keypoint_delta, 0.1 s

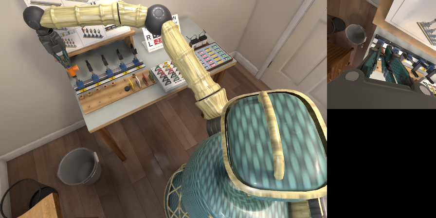R -509 637 666, 0 100 0, 77 0 63, 13. Base. Camera 817, -1 86 51, 100 1 0

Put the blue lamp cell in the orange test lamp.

R500499500490501492509501507
